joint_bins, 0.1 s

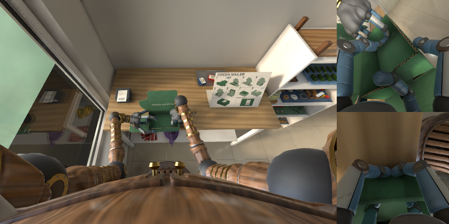R joints -63 4 47 94 -2 -98 -117, 525 -84 866, -3 0 -100, -69 73 2, 14, tips 0 -18 171, 14 -7 169, -2 15 170, -15 4 170. L joints 3 2 15 73 65 -101 -20, 507 108 899, 0 -94 -34, -100 0 0, 165, tips 0 72 179, 60 0 178, 1 -112 179, 26 0 113. Torso joints 609. Base. Head -1 62. Camera 99 0 1835, 47 -1 -88, -2 -100 0

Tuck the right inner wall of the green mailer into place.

128 128 128 128 128 128 128 24 128 126 128 130 128 129 128 130 128 126 128 128 128 128 128 128 128 128 128 195 128 128 128 128 128 128 128 128 128 128 128 128 128 128 128 128 128 128
